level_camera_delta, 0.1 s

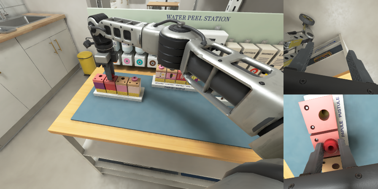R -144 324 455, 0 100 0, 15 0 99, 29. L -449 190 -74, 0 100 0, -63 0 78, 64. Base. Head -20 45. Camera 445, 0 71 71, 100 0 0

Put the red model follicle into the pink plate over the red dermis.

R500494500500500500513 L500500500 E501500
